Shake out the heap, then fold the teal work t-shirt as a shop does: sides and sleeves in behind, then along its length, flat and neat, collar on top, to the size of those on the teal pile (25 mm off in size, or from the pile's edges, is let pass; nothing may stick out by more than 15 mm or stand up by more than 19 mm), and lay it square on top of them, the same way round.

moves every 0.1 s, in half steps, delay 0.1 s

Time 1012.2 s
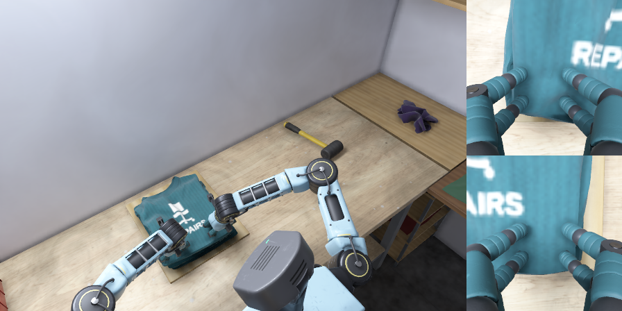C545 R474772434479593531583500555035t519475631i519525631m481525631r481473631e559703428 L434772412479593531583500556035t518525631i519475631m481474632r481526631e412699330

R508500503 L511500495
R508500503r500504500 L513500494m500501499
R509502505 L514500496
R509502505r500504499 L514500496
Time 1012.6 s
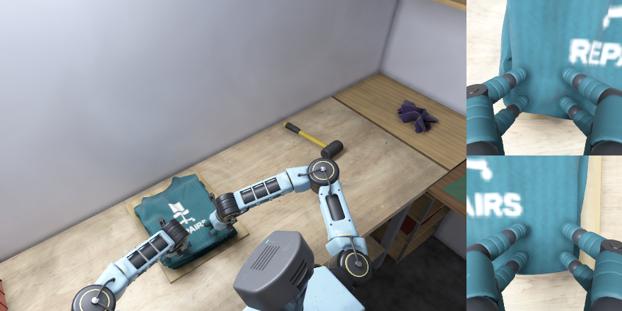C545 R475772435479593531583500555035t519475631i519525631m481525631r481473632e560703428 L436772411479593531583500556034t518525631i519475631m481474631r481526631e412699330

L512498497
R506500504 L509498496
L507498497
hold
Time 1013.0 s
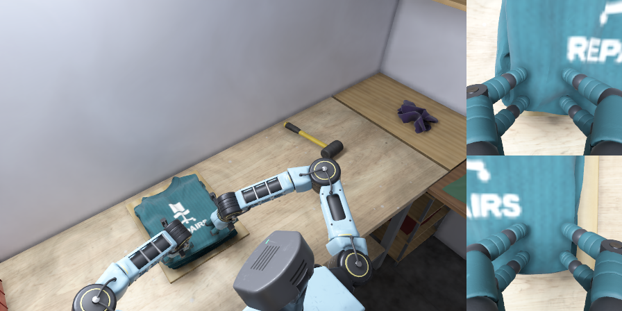C545 R476772436479593531583500555035t519475631i519525631m481525631r481475631e561703429 L437772411479593531583500556034t518525631i519475631m481475631r481526631e412698330

hold
Lm500500501
Rr500502500
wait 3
L502500499
Rr500501500 Lm500499499e504496505
hold
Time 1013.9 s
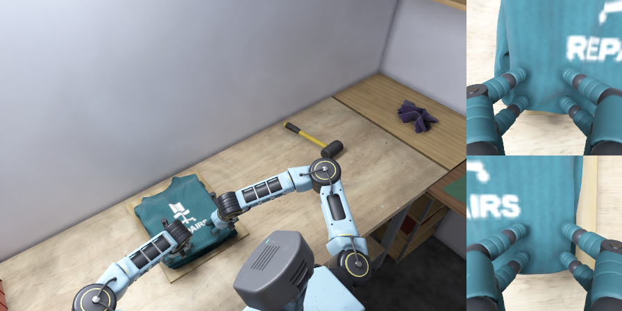C545 R476772436479593531583500555035t519475631i519525631m481525631r481475631e561703429 L438772411480593531583500556034t518525631i519475631m481475631r481526631e412698330

hold
L500500500
hold
hold
Lm500500501
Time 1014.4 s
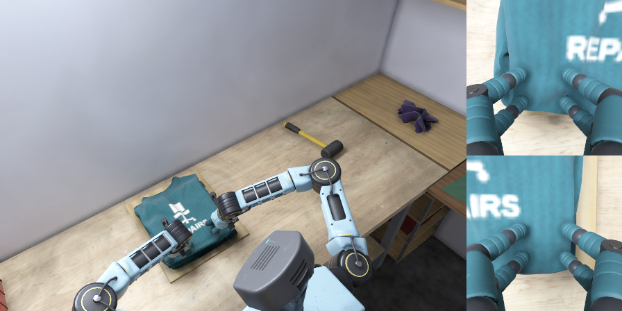C545 R476772436479593531583500555035t519475631i519525631m481525631r481475631e561703429 L438772411480593531583500556034t518525631i519475631m481474631r481526631e413698330

hold
L502496499
L502494499m500501500
L501488497
L501480497
Rr500500499 L499474498
